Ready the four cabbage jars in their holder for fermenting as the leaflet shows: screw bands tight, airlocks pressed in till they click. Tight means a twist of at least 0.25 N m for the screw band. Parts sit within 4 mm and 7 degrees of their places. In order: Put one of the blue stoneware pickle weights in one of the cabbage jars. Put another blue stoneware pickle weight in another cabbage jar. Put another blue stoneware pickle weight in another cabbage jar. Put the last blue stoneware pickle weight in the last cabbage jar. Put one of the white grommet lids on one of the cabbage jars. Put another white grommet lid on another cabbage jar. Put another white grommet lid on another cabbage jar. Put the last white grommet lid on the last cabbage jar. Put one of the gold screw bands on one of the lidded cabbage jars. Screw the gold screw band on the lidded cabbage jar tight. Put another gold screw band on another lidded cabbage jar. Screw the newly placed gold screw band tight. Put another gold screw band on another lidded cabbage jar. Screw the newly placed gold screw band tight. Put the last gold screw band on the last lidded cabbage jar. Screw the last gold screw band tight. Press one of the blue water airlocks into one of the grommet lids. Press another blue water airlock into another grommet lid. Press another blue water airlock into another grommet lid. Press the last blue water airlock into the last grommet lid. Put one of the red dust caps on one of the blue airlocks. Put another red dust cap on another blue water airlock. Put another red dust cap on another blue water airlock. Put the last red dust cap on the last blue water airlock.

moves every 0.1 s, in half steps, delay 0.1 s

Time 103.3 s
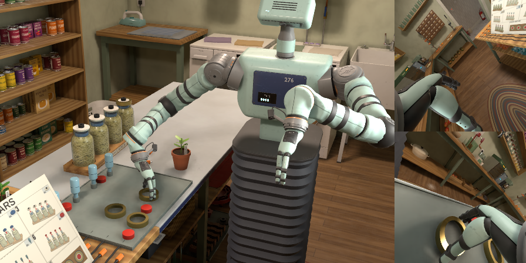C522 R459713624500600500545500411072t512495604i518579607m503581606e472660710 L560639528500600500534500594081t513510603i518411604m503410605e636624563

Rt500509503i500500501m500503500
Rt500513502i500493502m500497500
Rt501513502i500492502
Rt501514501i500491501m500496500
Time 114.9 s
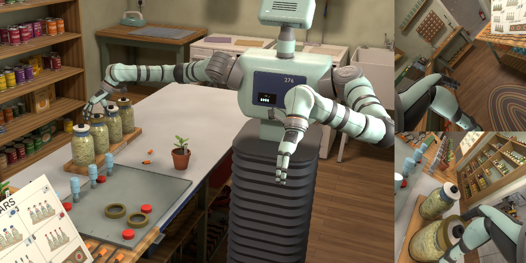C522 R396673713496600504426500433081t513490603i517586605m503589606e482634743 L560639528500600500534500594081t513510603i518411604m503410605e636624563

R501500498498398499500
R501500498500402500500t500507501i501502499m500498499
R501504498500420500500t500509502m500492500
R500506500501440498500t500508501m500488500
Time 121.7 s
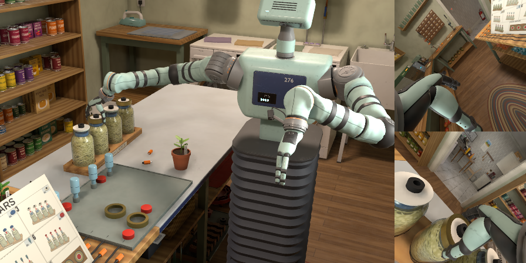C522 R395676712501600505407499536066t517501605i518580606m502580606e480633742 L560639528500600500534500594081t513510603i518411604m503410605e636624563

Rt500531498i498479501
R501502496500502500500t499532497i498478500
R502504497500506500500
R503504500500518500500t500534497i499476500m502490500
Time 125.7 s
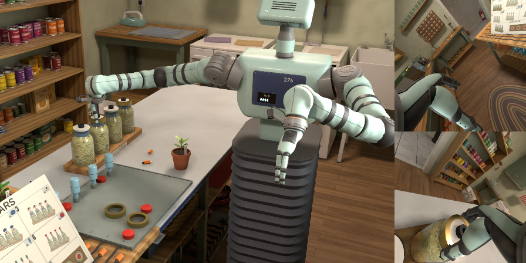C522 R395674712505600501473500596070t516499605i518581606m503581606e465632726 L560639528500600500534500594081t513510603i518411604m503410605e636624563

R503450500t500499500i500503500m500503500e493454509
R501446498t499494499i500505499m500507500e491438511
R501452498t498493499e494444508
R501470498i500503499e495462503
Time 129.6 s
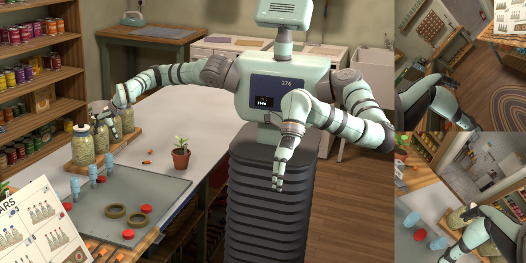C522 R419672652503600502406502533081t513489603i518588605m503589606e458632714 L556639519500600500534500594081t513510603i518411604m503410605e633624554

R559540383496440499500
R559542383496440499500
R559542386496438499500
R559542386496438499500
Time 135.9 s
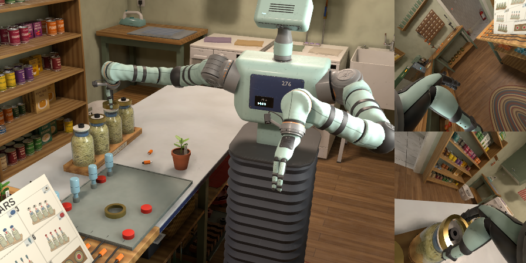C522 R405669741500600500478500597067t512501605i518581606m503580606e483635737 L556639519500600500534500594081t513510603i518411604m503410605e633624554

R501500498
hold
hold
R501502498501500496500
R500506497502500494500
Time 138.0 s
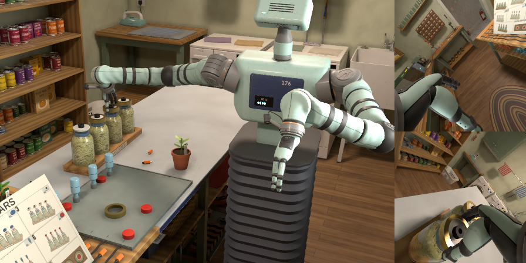C522 R405672741504600500508500600071t513499605i517583606m502582605e475634732 L556639519500600500534500594081t513510603i518411604m503410605e633624554

R502496497499428502500t500498500i500502500m501502500
R502500497500408500500t500493499i500503499m500506500
R502500497500400500500t500492499i500503499m500507500e574520533
R504500498499398502500i500503499e573526524
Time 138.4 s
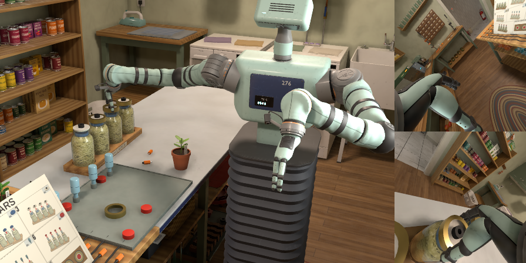C522 R405672740504600501447501585080t512493604i517585606m503587606e488638739 L556639519500600500534500594081t513510603i518411604m503410605e633624554

R504500498499400502500i501504499m501503500e565536511
R503502500500400503500e552526508
R503502500499398502500t500499500
R503502500500398500500e524496509
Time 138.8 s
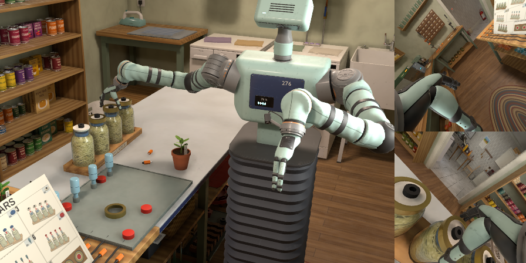C522 R406672740502600503403501523081t512490603i518589604m504590606e500642742 L556639519500600500534500594081t513510603i518411604m503410605e632624554

R503500500499400502500
R503502500497400500500e478494495
R503502500497400500500
R501500498498400499500
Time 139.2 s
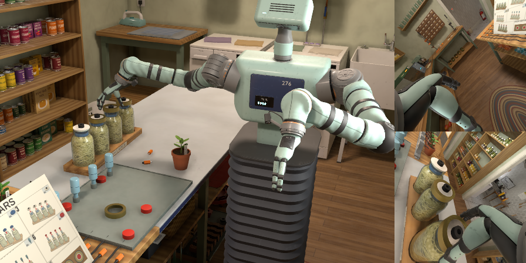C522 R406672741499600503414500450081t512489603i518589604m504590606e496640741 L556639520500600500534500594081t513510603i518411604m503410605e632624554

R501498498500400500500e419470477
R501500498500402500500t500504501i500497501m500497500
R501504498500418500500t500510501i500492501m500491500
R501506498501440498500t500512501i500489501m500488500
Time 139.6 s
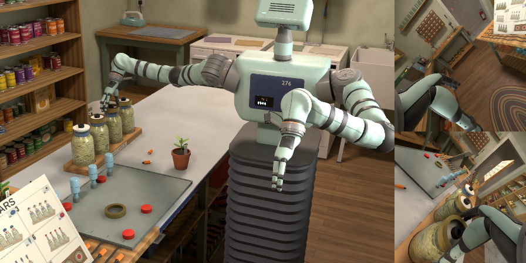C522 R406672741496600500467499405081t512492604i518586605m504587606e478632735 L556639519500600500534500594081t513510603i518411604m503410605e633624554

R501504498501468498500t500507501i500495500m500499500
Rt500503502i500500501m500503500
Rt499505502i499499501m500503500
Rt500507501i499496501m500498500
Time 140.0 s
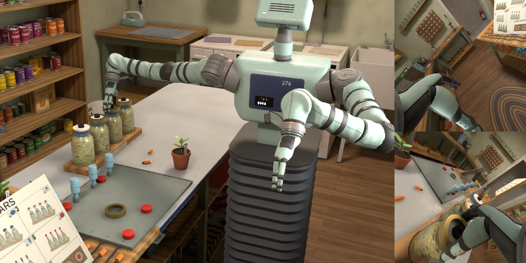C522 R406673741497600500481499402074t513497605i518583606m504585606e473629731 L556639519500600500534500594081t513510603i518411604m503410605e633624554

R502502497501502498500t500508501i499494500
R502502497501518498500t500509501i500494500m500497500
R501500496500542500500t499510501i500494501m500498500
R501500496502570501500t500511501i500492501m500497500
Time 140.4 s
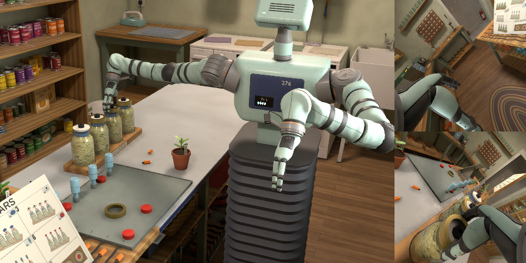C522 R406673741498600501466500406069t513499606i518580606m504582606e478632735 L556639519500600500534500594081t513510603i518411604m503410605e633624554

R501502496502592501500t500512501i499491501m500497500
R501502496499600502500t501513501i499490501e586538527
R501502496499602502500t501514501i499490501m500496500
R499502494499602502500t501515501i499489501e554518512
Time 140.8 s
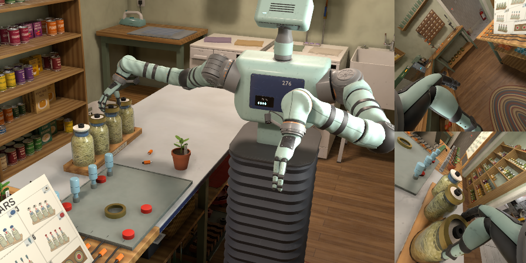C522 R406673741499600503411501454068t513500606i518580606m504581606e497639742 L557639519500600500534500594081t513510603i518411604m503410605e633624554

R499502494499602502500e529532495
R498500496500602500500e507530488
R497500498500604500500
R497502498502604501500e467510484
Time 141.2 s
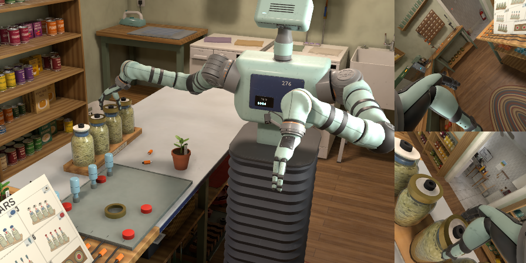C522 R406673741501600502404500529067t512500606i518580606m504581606e500644740 L556639519500600500534500594081t513510603i518411604m503410605e632624554

R498502499501604498500
R498500499501604498500
R497500500501604498500e422524446
R497500500502604497500
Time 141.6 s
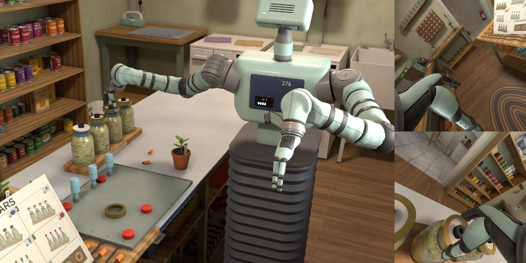C522 R405673741502600500453501588067t512500606i518580606m503581605e487648733 L556639519500600500534500594081t513510603i518411604m503410605e632624554

R500500500502600497500
R500500500502584497500
R500500500502560497500t502511501i499492501m500497500e434522412
R501500498502528497500t501504500i500497500m500499500
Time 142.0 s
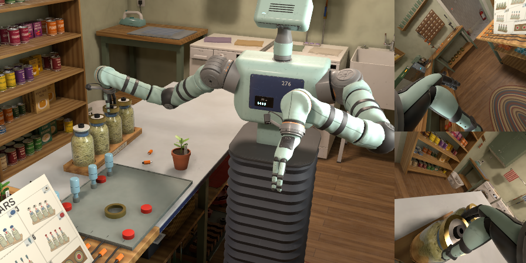C522 R405673741502600499514500599067t512500606i518580606m503581605e471655714 L556639519500600500534500594081t513510603i518411604m503410605e632624554

R502498497500500497500t500499500i500501500m500501500e492506484
R503494500500474497500t500499500i500502500m500502500e516502518
R501494498501450498500t500499500i500502500m500502500
R502496497500426500500t500499500i500502500m500503500
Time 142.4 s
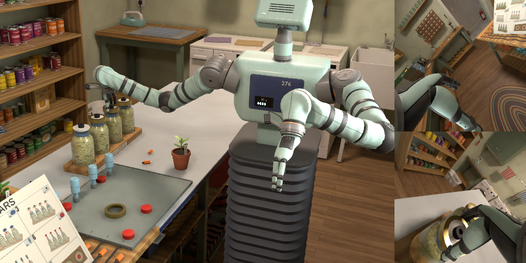C522 R405673741502600501490499600072t513498605i518582606m503583606e475655717 L556639519500600500534500594081t513510603i518411604m503410605e633624554

R505498497498408499500t500496499i500505499m500507500
R505500497498400499500t500494499i500506499
R504500498498398499500t500494499
R504500498498398499500t500495499
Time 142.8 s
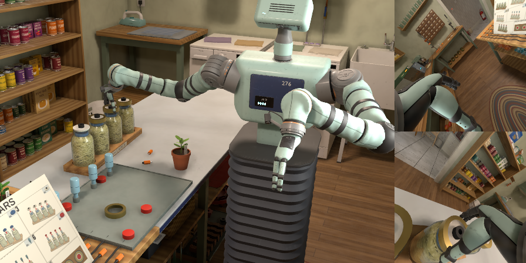C522 R405672740502600503432500574081t512492604i518588605m503589606e491648735 L557639519500600500534500594081t513510603i518411604m503410605e633624554

R504500498498396499500i500501500
R504500498497396500500
R504500501497398500500e521490512
R503500502499400502500
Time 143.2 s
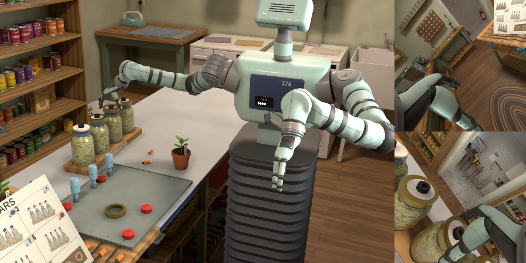C522 R406672740501600504400501505081t513490603i518588605m503589606e500644741 L557639519500600500534500594081t513510603i518411604m503410605e632624554

R502502501499398502500e477490497
R503502500497398500500
R501500498498398499500
R500498500500400500500
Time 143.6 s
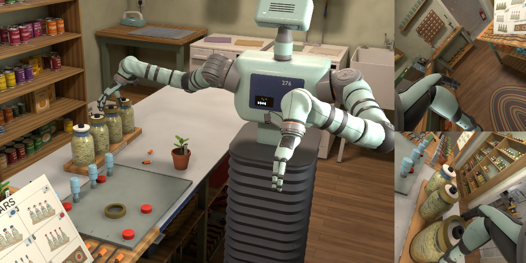C522 R406673741498600502432501427081t513490603i518588605m503589606e491640739 L556639520500600500534500594081t513510603i518411604m503410605e632624554

R501500498499404502500t500507501i500497501m500498500
R501504498500418500500t500509501i500491501m500492500
R501506498501440498500i500489501m500489500
R501504498501468498500t500506500m500490500
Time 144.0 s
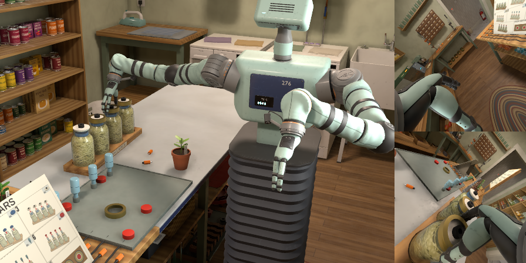C522 R406673741496600500477499403073t513497604i518582606m503583606e474631732 L556639519500600500534500594081t513510603i518411604m503410605e633624554

Rt500500501i500505498m500496499
Rt500505501i500504500m500501500
Rt500511501i500498501m500499500
R502500497500502500500t501518500i500490502m500495500
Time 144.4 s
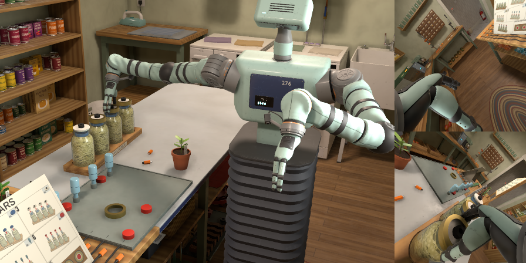C522 R406673741497600500481500402069t513500605i518583606m503581605e472629731 L556639520500600500534500594081t513510603i518411604m503410605e633624554

R502500497500518500500t501517500i500489502m501492500
R502500497500542500500e550538524
R501500496503570500500t501516500
R501502496502592501500i499492501
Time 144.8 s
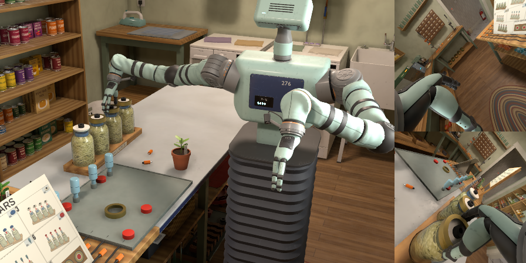C522 R406673741498600502452501412067t512500605i518581606m504580605e482636736 L556639519500600500534500594081t513510603i518411604m503410605e633624554

R502502494499600502500m500493500
R501502496499602502500e575528518
R501502496500604500500
R499502494500604500500e537508509
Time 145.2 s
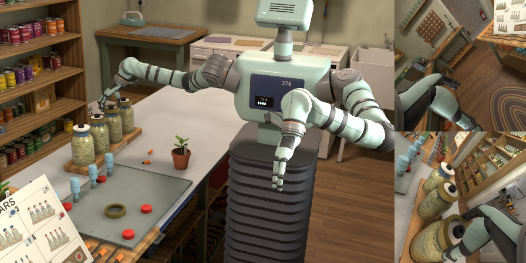C522 R406674741500600503404501471067t512500605i518581606m503580605e499642741 L556639520500600500534500594081t513510603i518411604m503410605e632624554

R499502494500602500500
R498502496502604501500e491508493
R498502496502604501500t503516500
R497500498500604500500
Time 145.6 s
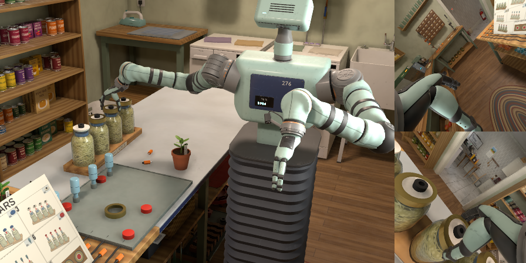C522 R406674741501600502412500547067t512501605i518581606m503580605e498644740 L556639519500600500534500594081t513510603i518411604m503410605e632624554

R497500498501604498500
R497502498501604498500e423524449
R498500499501604498500
R498500499501600498500
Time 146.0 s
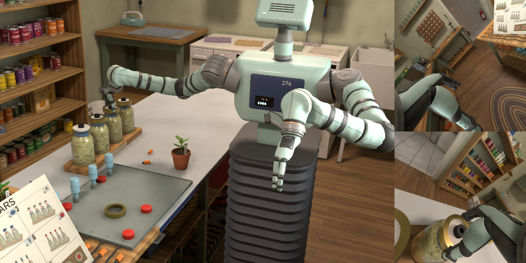C522 R405674741502600500472501596067t512500605i518581606m503580605e483649730 L557639519500600500534500594081t513510603i518411604m503410605e632624554

R497500500502584497500
R498500499502560497500t502513501i500495501m500495500e436522419
R500500497501530498500t501504500i500498500m500498500
R502498497501502498500t500499500i500501500m500501500e494506485
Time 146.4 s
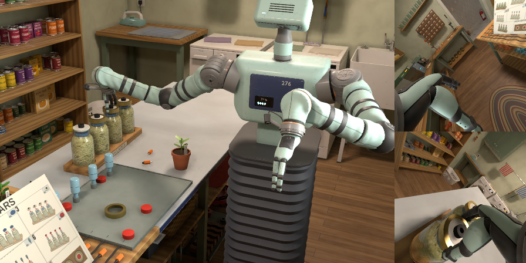C522 R405674741503600499517501599068t512500605i518581606m503581605e471653715 L556639519500600500534500594081t513510603i518411604m503410605e633624554

R501496498501474498500t501498500i500501500m500501500e520500520
R501494498500450500500t500498500i500502500m500502500
R502496497500426500500t500498500i500502500m500502500
R502498497500408500500t500493499i500503499m500506500
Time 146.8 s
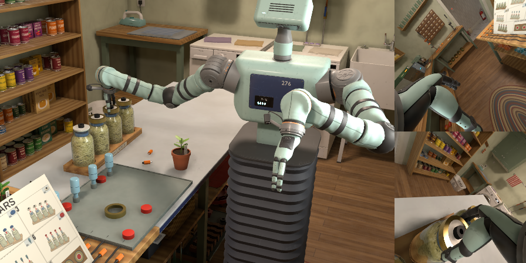C522 R405673741503600501482500598073t512498604i518584606m503583605e479651725 L556639519500600500534500594081t513510603i518411604m503410605e633624554

R504500498498400499500t500492499i500504499m501507500
R505500497498398499500i500503499
R504500498499398502500i500504499
R504500498499398502500i500503499m500501500
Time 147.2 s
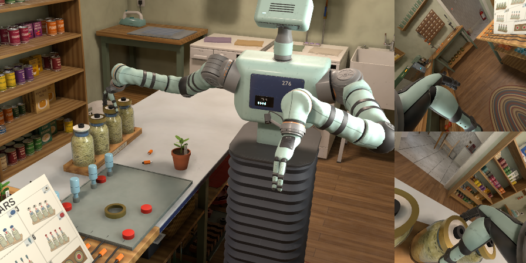C522 R405673740502600503419500559081t512490603i518587605m504589605e495645738 L556639519500600500534500594081t513510603i518411604m503410605e633624554

R504500498497398500500e538488520
R504500501497400500500
R503500502499400502500e499492504
R502500501499398502500
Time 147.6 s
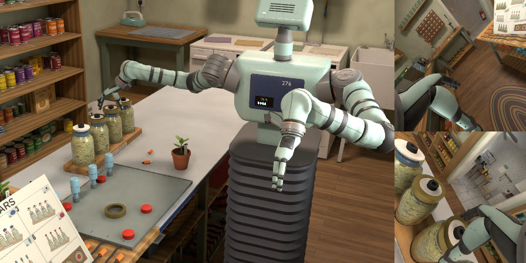C522 R406673741500600504401501486081t512490603i518589604m503590605e500642742 L556639519500600500534500594081t513510603i518411604m503410605e632624554

R500500500497398500500e455486490
R502500501500400500500
R503500500500400500500
R501500498500402500500t500502501i500497501m500497500
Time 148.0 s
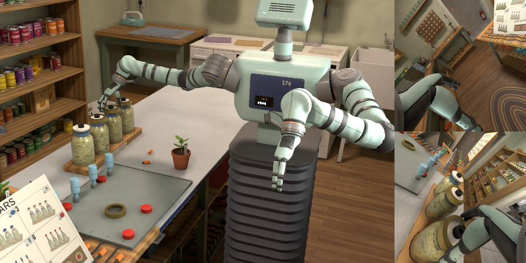C522 R406673741498600502439500421081t512490603i518589604m503590605e488637739 L556639520500600500534500594081t513510603i518411604m503410605e632624554

R501502498500418500500t500508501i500492501m500492500
R501506498501440498500t500511501i500489501m500488500
R501506498501468498500t500503501i500498500m500499500
Rt500506502i500499501m500501500
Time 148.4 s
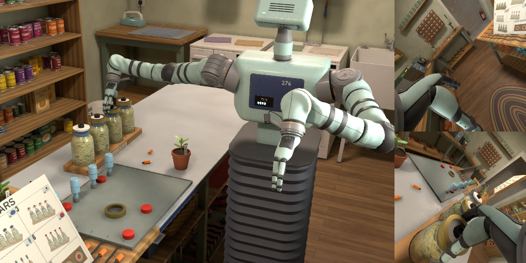C522 R406674741496600500481499402075t513494603i517581605m503581605e473629731 L556639519500600500534500594081t513510603i518411604m503410605e633624554

Rt500507503i500499501
Rt500507501i500496501m500499500
R501500496501502498500t500506501i500495500m500498500
R501500496500518500500t500507501
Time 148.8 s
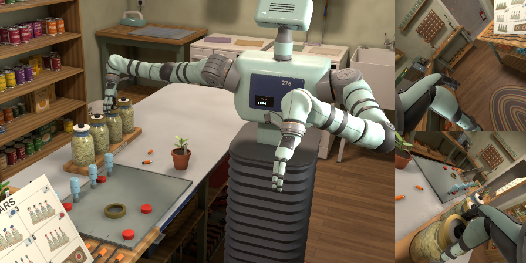C522 R406674741497600500481500402071t513498605i518581606m503583605e473629731 L556639519500600500534500594081t513510603i518411604m503410605e633624554

R501500496502542501500t500509501i500495500m500497500
R502500497502570501500t500511501i499494501m500497500e578546536
R502502497500594500500t500512501i499493501m500497500
R501502496500604500500t501512501i499491501m500496500
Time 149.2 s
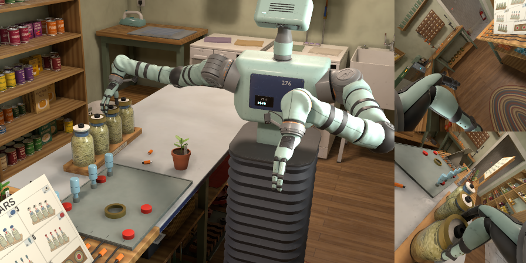C522 R406674741498600503436501423068t512500606i518581606m503581605e488638739 L557639520500600500534500594081t513510603i518411604m503410605e633624554

R499502494499604502500t501512501i499489501e574526520
R499502494500604503500t501514501m500495500e557518512
R499502494500604500500t501515501i499489501e531528496
R498500496500606500500t502517500i500488500e506530487
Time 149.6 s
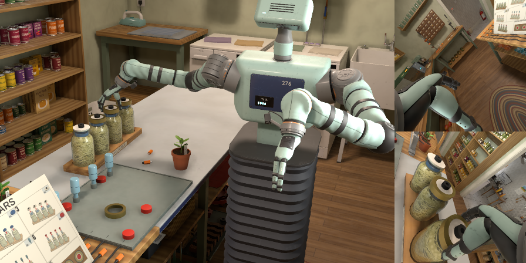C522 R406674741501600502400501502068t512500605i517580606m503580605e500643741 L556639520500600500534500594081t513510603i518411604m503410605e632624554

R500502497502606501500t503518500i500487501m501495500
R497506498502610501500e465518477
R497510498501614498500t503520500i499485501m501493500
R498514499501616498500
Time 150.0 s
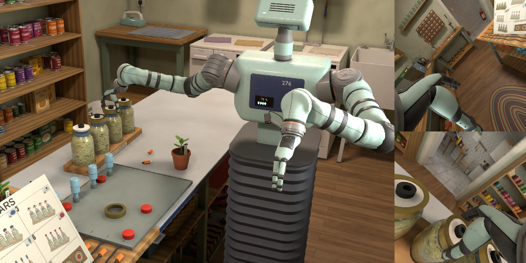C522 R406675740501600501427500569067t512501605i518580606m503580605e494648736 L557639519500600500534500594081t513510603i518411604m503410605e632624554

R497516500502610497500t503522500i499483501
R497516500502584497500
R498514499501558496500t503525499i499482500m500492500
R500514500501546496500
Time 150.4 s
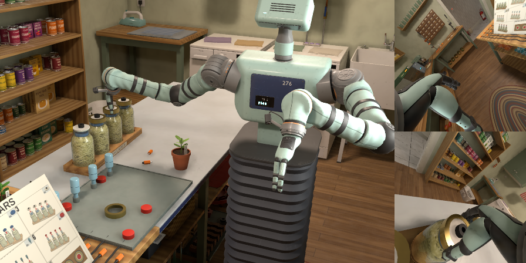C522 R405675741501600500484500599067t512501605i518580606m503580605e480654723 L557639519500600500534500594081t513510603i518411604m503410605e632624554

R500514500501542496500t504527499i499480500m500491500
R500514500500542497500
R500514500500540497500t503530498i499480500
R500514497501524496500
